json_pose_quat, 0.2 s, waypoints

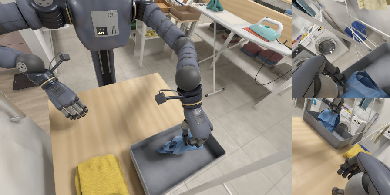R 445 -214 902, 12 24 -96, 91 37 21, 31, tips 15 24 124, 21 69 125, 4 70 125, -13 70 122, -28 72 109. L 747 90 953, 10 0 -99, -99 -1 -10, 0, tips 15 -36 124, 21 -50 125, 4 -49 126, -13 -47 121, -27 -49 109. Base. Camera 814 -160 1389, -52 36 -77, 44 89 12
{"right": {"position": [0.445, -0.214, 0.902], "rotation": [0.016, -0.544, -0.828, -0.136], "gripper": 0.031, "thumb": [0.015, 0.024, 0.124], "index": [0.021, 0.069, 0.125], "middle": [0.004, 0.070, 0.125], "ring": [-0.013, 0.070, 0.122], "little": [-0.028, 0.072, 0.109]}, "left": {"position": [0.747, 0.090, 0.953], "rotation": [0.038, -0.708, 0.704, -0.036], "gripper": 0.000, "thumb": [0.015, -0.036, 0.124], "index": [0.021, -0.050, 0.125], "middle": [0.004, -0.049, 0.126], "ring": [-0.013, -0.047, 0.121], "little": [-0.027, -0.049, 0.109]}, "base": [0.000, 0.000, 0.000]}

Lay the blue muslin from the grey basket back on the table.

{"right": {"position": [0.445, -0.214, 0.901], "rotation": [0.015, -0.545, -0.827, -0.137], "ring": [-0.013, 0.069, 0.122], "little": [-0.027, 0.071, 0.109]}, "left": {"position": [0.730, 0.090, 0.984], "rotation": [0.029, -0.696, 0.716, -0.037], "thumb": [0.020, -0.075, 0.103], "index": [0.018, -0.025, 0.112], "middle": [0.005, -0.036, 0.118], "ring": [-0.013, -0.047, 0.122]}}
